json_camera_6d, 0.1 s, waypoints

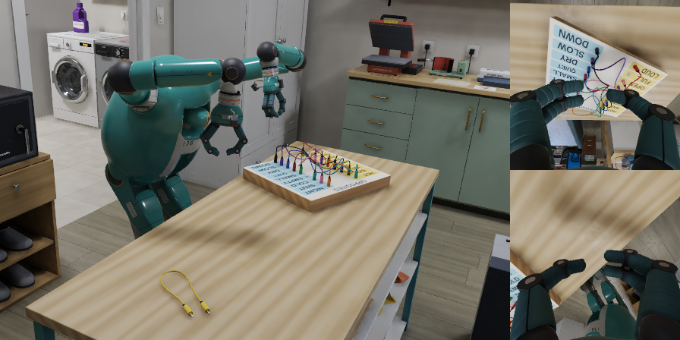R -93 -43 1445, -14 94 32, -94 -2 -35, 23, tips 0 -21 129, 12 20 131, -12 19 131. L 82 -196 1887, 17 96 24, 49 -29 82, 29, tips 0 24 130, 12 -22 131, -12 -22 131. Base. Camera 705, 6 -93 -35
{"right": {"position": [-0.093, -0.043, 1.445], "rotation": [0.323, 0.352, -0.879, -0.935, -0.021, -0.353], "gripper": 0.023, "thumb": [0.000, -0.021, 0.129], "index": [0.012, 0.020, 0.131], "middle": [-0.012, 0.019, 0.131]}, "left": {"position": [0.082, -0.196, 1.887], "rotation": [-0.854, 0.020, 0.519, 0.493, -0.288, 0.821], "gripper": 0.029, "thumb": [0.000, 0.024, 0.130], "index": [0.012, -0.022, 0.131], "middle": [-0.012, -0.022, 0.131]}, "base": [0.000, 0.000, 0.000]}

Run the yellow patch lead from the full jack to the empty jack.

{"right": {"position": [-0.094, -0.043, 1.444], "rotation": [0.329, 0.348, -0.878, -0.934, -0.020, -0.358], "gripper": 0.023, "thumb": [0.000, -0.021, 0.130], "index": [0.012, 0.020, 0.131], "middle": [-0.012, 0.019, 0.129]}, "left": {"position": [0.081, -0.196, 1.887], "rotation": [-0.854, 0.021, 0.520, 0.493, -0.289, 0.821], "gripper": 0.029, "thumb": [0.000, 0.023, 0.130], "index": [0.012, -0.023, 0.130], "middle": [-0.012, -0.023, 0.131]}, "base": [0.006, -0.060, 0.017]}
